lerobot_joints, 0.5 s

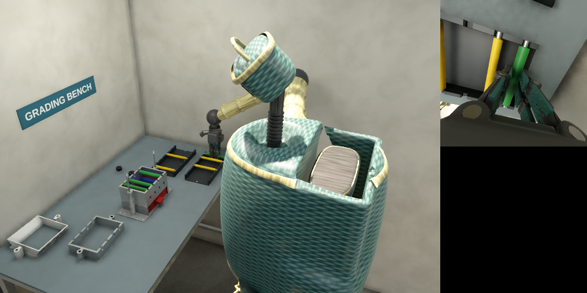R joints 141 77 8 97 97 58 8, 583 -691 34, 0 0 -100, 5 -100 0, 17. Torso joints 700. Base. Camera -201 869 1084, 38 -78 -50, -90 -43 -1
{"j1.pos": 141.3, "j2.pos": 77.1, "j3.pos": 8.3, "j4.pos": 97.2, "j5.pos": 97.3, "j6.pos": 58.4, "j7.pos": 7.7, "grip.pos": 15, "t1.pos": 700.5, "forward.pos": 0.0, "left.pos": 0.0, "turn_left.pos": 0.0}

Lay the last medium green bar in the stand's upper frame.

{"j1.pos": 146.5, "j2.pos": 78.0, "j3.pos": 6.8, "j4.pos": 98.9, "j5.pos": 96.5, "j6.pos": 62.0, "j7.pos": 8.7, "grip.pos": 10, "t1.pos": 700.3, "forward.pos": 0.0, "left.pos": 0.0, "turn_left.pos": 0.0}
